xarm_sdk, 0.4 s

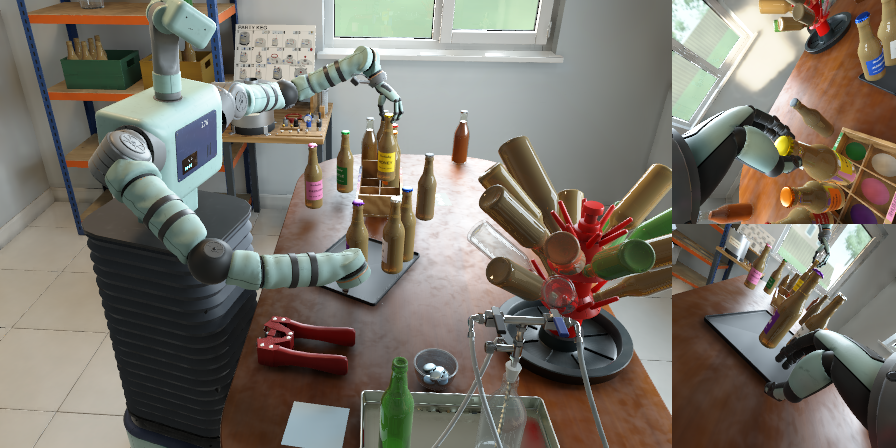R 509 -40 97, -20 24 -95, 4 97 23, 30, tips 12 18 104, 20 61 105, 5 61 106. L 439 597 308, -1 -1 -100, -99 16 1, 20, tips 13 -22 104, 21 -54 106, 5 -55 105. Base. Camera 845 -1116 899, -28 82 -49, 95 32 0
right.set_servo_cartesian([508.7, -40.4, 96.6, 166.1, -11.8, -179.6])
right.set_gripper_position(318)
right.move_thumb(12.4, 17.9, 104.4)
right.move_index(20.5, 60.7, 105.2)
right.move_middle(5.0, 60.7, 105.6)
left.set_servo_cartesian([438.6, 597.1, 307.9, 179.5, -0.5, -99.0])
left.set_gripper_position(214)
left.move_thumb(12.7, -21.6, 104.4)
left.move_index(21.1, -54.1, 105.6)
left.move_middle(4.6, -54.9, 105.2)
base.move(0.0, 0.0, 0.0)

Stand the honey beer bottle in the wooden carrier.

right.set_servo_cartesian([508.3, -40.9, 96.7, 166.0, -11.8, -179.5])
right.set_gripper_position(320)
right.move_thumb(12.1, 18.4, 104.1)
right.move_index(20.2, 60.0, 105.3)
right.move_middle(5.0, 60.0, 105.4)
left.set_servo_cartesian([454.1, 605.5, 309.2, 180.0, -0.2, -98.3])
left.set_gripper_position(60)
left.move_thumb(14.7, -43.2, 97.3)
left.move_index(18.8, -42.5, 101.6)
left.move_middle(4.5, -45.3, 101.2)
base.move(0.0, 0.1, 0.0)
